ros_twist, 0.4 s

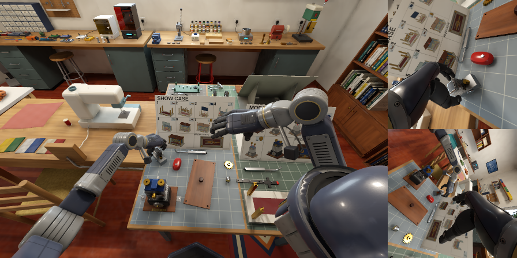R 381 -261 327, 36 -6 -93, 40 91 10, 96, tips 15 -12 123, 21 106 124, 4 106 125, -13 107 122, -28 104 102. L 604 -6 68, 19 7 -98, -37 93 0, 51, tips 15 -14 124, 24 -80 125, 6 -80 125, -10 -40 67, -21 -39 60. Base. Head -20 47. Camera 109 -29 723, 64 -24 -73, -34 -94 0

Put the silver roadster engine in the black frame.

right_twist: {linear: {x: 0.000, y: 0.000, z: 0.000}, angular: {x: 0.00, y: 0.00, z: 0.00}}
right_gripper: {position: 0.096}
right_thumb: {thumb_x: 0.000, thumb_y: 0.000, thumb_z: 0.000}
right_index: {index_x: 0.000, index_y: 0.000, index_z: 0.000}
right_middle: {middle_x: 0.000, middle_y: 0.000, middle_z: 0.000}
right_ring: {ring_x: 0.000, ring_y: 0.000, ring_z: 0.000}
right_little: {little_x: 0.000, little_y: 0.000, little_z: 0.000}
left_twist: {linear: {x: 0.001, y: -0.001, z: -0.012}, angular: {x: 0.00, y: 0.00, z: 0.00}}
left_gripper: {position: 0.045}
left_thumb: {thumb_x: 0.000, thumb_y: -0.013, thumb_z: 0.000}
left_index: {index_x: 0.000, index_y: 0.013, index_z: 0.000}
left_middle: {middle_x: 0.000, middle_y: 0.014, middle_z: -0.001}
left_ring: {ring_x: 0.000, ring_y: 0.000, ring_z: 0.000}
left_little: {little_x: 0.000, little_y: 0.000, little_z: 0.000}
cmd_vel: {linear: {x: 0.000, y: 0.000}, angular: {z: 0.000}}
head: {pan: 0.00, tilt: 0.00}
